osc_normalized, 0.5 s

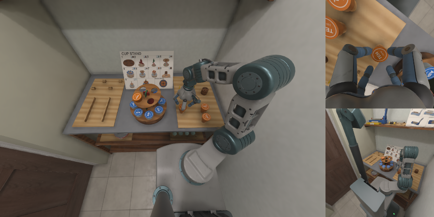R 445 7 115, 0 0 -100, 26 97 0, 62, tips 0 -41 158, 40 0 157, 0 41 158, -40 0 157. Base. Camera 10 162 729, 54 -1 -84, -2 -100 0

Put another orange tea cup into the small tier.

[0.002, 0.000, -0.187, 0.000, 0.000, 0.000, 0.05, 0.000, -0.044, 0.003, 0.043, 0.000, 0.000, 0.000, 0.041, 0.000, -0.043, 0.000, 0.000, 0.000, 0.000, 0.000]
